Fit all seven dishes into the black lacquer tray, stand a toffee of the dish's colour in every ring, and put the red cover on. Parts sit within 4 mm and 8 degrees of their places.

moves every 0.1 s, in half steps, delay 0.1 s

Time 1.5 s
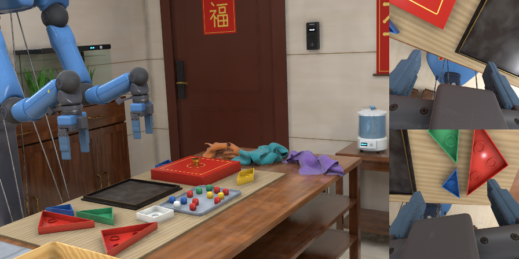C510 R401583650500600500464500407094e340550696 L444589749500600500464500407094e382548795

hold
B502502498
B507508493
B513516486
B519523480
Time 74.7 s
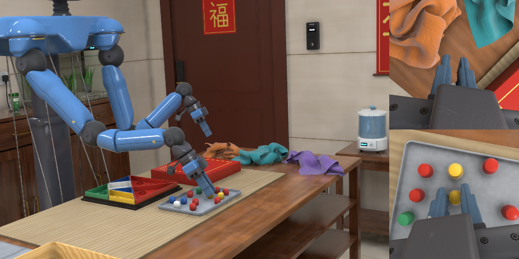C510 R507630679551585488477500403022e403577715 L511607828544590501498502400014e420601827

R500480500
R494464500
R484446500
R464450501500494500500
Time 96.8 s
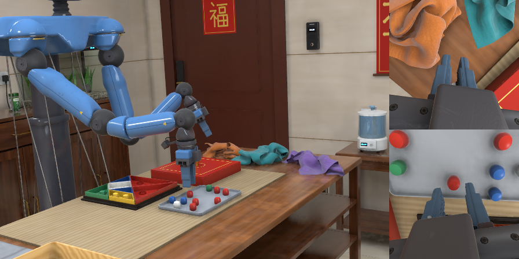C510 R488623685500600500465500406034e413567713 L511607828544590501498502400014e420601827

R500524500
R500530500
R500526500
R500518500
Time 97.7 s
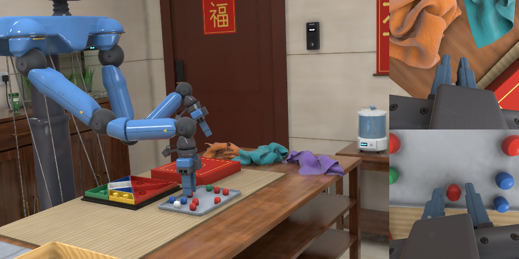C510 R488631685500600500465500406034e413567713 L511607828544590501498502400014e420601827

hold
hold
hold
R500498500
R498490500
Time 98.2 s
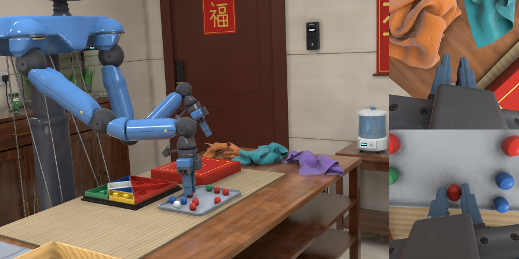C510 R488631685500600500465500406022e413566713 L511607828544590501498502400014e420601827

R498478502
R490460506
R480450512500502500500
R460458523500510500500
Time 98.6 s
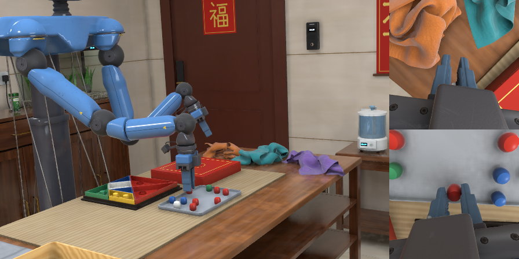C510 R487626686500600500465500406022e412568714 L511607828544590501498502400014e420601827

R439472535500518500500
R425490541500522500500
R421500545500522498500
R427506543500520496500
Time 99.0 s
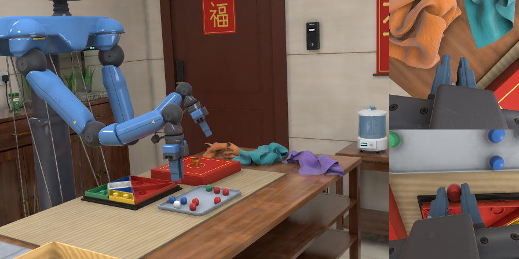C510 R478619691501600499456500410022e401580718 L511607828544590501498502400014e420601827

R439508535500516494500
R458506523500510496500
R476504516500506498500
R490502508
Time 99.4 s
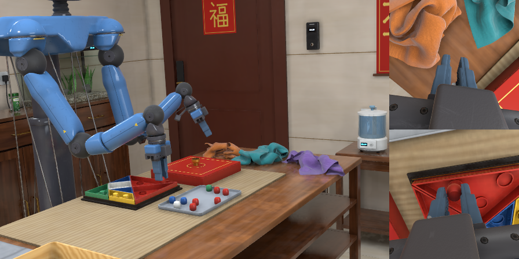C510 R463620700506600498444502417022e388590724 L511607828544590501498502400014e420601827

R496502502
hold
hold
R498508500500500504500
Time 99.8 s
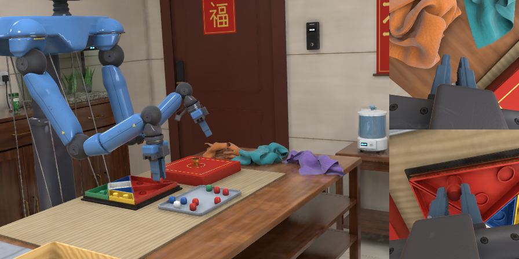C510 R461621701506600498443502418022e387591725 L511607828544590501498502400014e420601827

R498518500502500506500
R498528502502500506500
R498534500502500506500
R500530500
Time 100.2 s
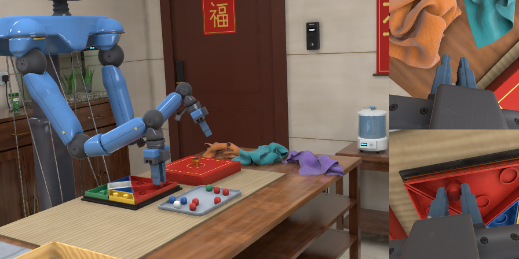C510 R461625701501600499443500418022e387590725 L511607828544590501498502400014e420601827

R500518500500500502510
R498508502500500500508
R500502500
hold
